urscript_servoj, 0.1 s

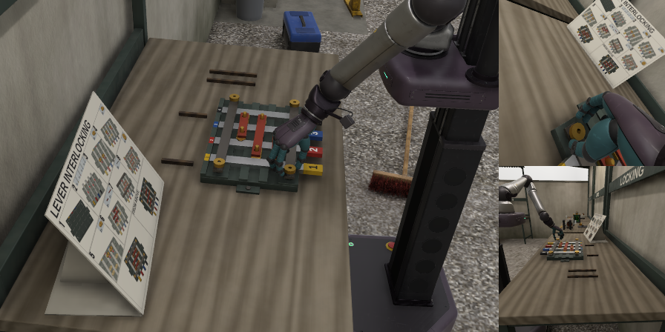R joints -74 66 -40 127 -20 -43 57, 387 224 62, 1 -1 -100, 88 48 1, 37, tips 15 20 125, 24 73 126, 6 73 125, -10 40 66, -21 39 59. Torso joints 844. Base. Camera 513 1410 951, -2 -80 -60, -100 -2 5
servoj([-1.2990, 1.1603, -0.6983, 2.2177, -0.3489, -0.7445, 0.9927])
rq_move(155)
set_thumb([0.015, 0.020, 0.125])
set_index([0.024, 0.073, 0.126])
set_middle([0.006, 0.073, 0.125])
set_ring([-0.010, 0.040, 0.066])
set_little([-0.021, 0.039, 0.059])
set_torso([0.844])
set_base([0.000, 0.000, 0.0000])

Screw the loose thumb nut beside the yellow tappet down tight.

servoj([-1.1430, 1.2364, -0.7988, 2.1356, -0.8119, -1.1474, 0.7403])
set_thumb([0.016, 0.020, 0.125])
set_index([0.024, 0.072, 0.126])
set_middle([0.007, 0.074, 0.125])
set_little([-0.021, 0.040, 0.059])
set_base([0.000, 0.000, -0.0004])
